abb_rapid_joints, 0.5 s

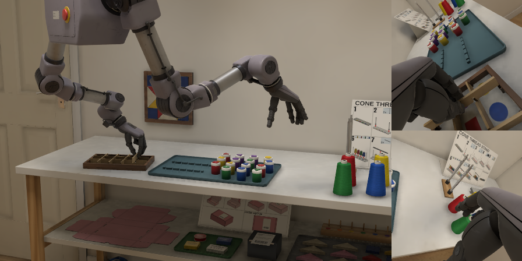R joints 18 -1 95 -1 -76 0, 576 -267 262, 0 0 -100, 100 0 0, 96, tips 15 -12 123, 26 105 124, 5 106 125, -16 106 122, -40 102 103. L joints -12 31 84 71 -49 -67, 362 382 49, 7 -6 -100, -72 69 -9, 0, tips 14 -42 124, 21 -55 125, 5 -55 125, -12 -43 56, -28 -41 51. Torso joints 738. Base. Camera -706 -1612 610, 56 81 -20, 82 -57 0
T_ROB_R: MoveAbsJ [18.1,-0.5,95.2,-0.5,-76.3,-0.1], vmax, fine, tool0;
T_ROB_R: g_MoveTo 96.0;
T_ROB_R: Set_thumb [15.0,-12.0,123.1];
T_ROB_R: Set_index [25.9,105.4,124.4];
T_ROB_R: Set_middle [5.0,106.3,125.3];
T_ROB_R: Set_ring [-16.1,106.2,121.7];
T_ROB_R: Set_little [-39.7,102.0,103.2];
T_ROB_L: MoveAbsJ [-11.7,30.5,84.4,71.0,-49.2,-66.6], vmax, fine, tool0;
T_ROB_L: g_MoveTo 0.0;
T_ROB_L: Set_thumb [14.1,-42.3,124.0];
T_ROB_L: Set_index [21.1,-54.9,125.4];
T_ROB_L: Set_middle [5.0,-54.8,125.1];
T_ROB_L: Set_ring [-11.8,-43.3,55.5];
T_ROB_L: Set_little [-27.8,-40.5,50.6];
Set_torso [738.4];
Set_base [0.0,0.0,0.0];

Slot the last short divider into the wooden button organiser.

T_ROB_L: MoveAbsJ [-10.4,29.4,81.3,71.6,-49.0,-69.4], vmax, fine, tool0;
T_ROB_L: Set_thumb [20.1,-77.4,104.1];
T_ROB_L: Set_index [19.1,-34.0,115.4];
T_ROB_L: Set_middle [5.0,-37.3,115.1];
T_ROB_L: Set_ring [-11.7,-43.4,55.4];
T_ROB_L: Set_little [-27.6,-40.6,50.5];
